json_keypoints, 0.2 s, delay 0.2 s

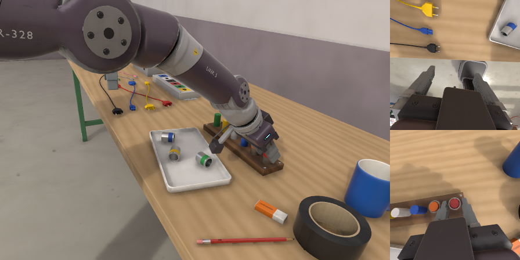R 747 6 49, 65 9 -76, 15 -99 1, 34. L 415 353 146, 0 0 -100, 0 -100 0, 94. Camera 358 -425 369, 36 82 -45, 93 -37 7
{"right": {"points": [669.2, -5.8, 139.5, 742.8, 32.2, 48.6, 751.1, -21.0, 49.0]}, "left": {"points": [415.1, 353.6, 266.2, 414.8, 296.4, 146.3, 414.9, 410.4, 146.1]}}

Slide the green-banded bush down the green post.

{"right": {"points": [668.1, -8.9, 174.9, 741.8, 29.1, 84.1, 750.1, -24.0, 84.5]}, "left": {"points": [429.6, 334.6, 262.7, 428.4, 295.2, 144.9, 436.1, 358.5, 141.0]}}
